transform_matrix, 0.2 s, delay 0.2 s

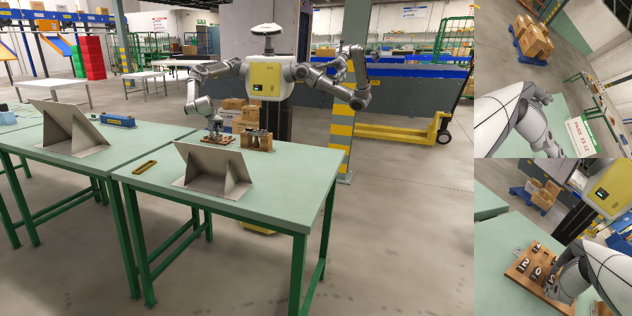R 616 -95 36, 0 0 -100, -100 0 0, 10, tips 16 32 134, 16 69 135, 7 47 73, -11 44 64. L 462 457 387, 78 -59 -21, -47 -77 42, 104, tips 9 10 133, 25 -112 135, 6 -113 135, -11 -113 131. Base. Camera 1902 718 540, -82 -43 -39, -46 89 -2
right matrix: -0.004 -1.000 -0.001 0.616 -1.000 0.004 -0.002 -0.095 0.002 0.001 -1.000 0.036; gripper: 0.010; thumb: 0.016 0.032 0.134; index: 0.016 0.069 0.135; middle: 0.007 0.047 0.073; ring: -0.011 0.044 0.064
left matrix: 0.414 -0.472 0.778 0.462 0.227 -0.774 -0.591 0.457 0.882 0.421 -0.213 0.387; gripper: 0.104; thumb: 0.009 0.010 0.133; index: 0.025 -0.112 0.135; middle: 0.006 -0.113 0.135; ring: -0.011 -0.113 0.131
base: 0.000 0.000 0.000

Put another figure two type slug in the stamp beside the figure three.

right matrix: 0.335 -0.942 0.004 0.615 -0.942 -0.335 0.021 -0.074 -0.018 -0.011 -1.000 0.094; gripper: 0.000; thumb: 0.016 0.049 0.129; index: 0.019 0.053 0.130; middle: 0.007 0.048 0.068; ring: -0.011 0.046 0.061
left matrix: 0.413 -0.473 0.778 0.461 0.226 -0.775 -0.591 0.457 0.882 0.420 -0.213 0.387
